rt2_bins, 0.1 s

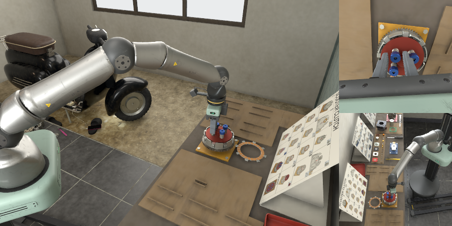R 722 17 883, 0 0 -100, 63 78 0, 29. Base. Camera 289 -691 1506, 28 78 -56, 94 -35 -3

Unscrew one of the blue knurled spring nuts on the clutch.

0 128 128 128 128 128 82 189 128 128 128
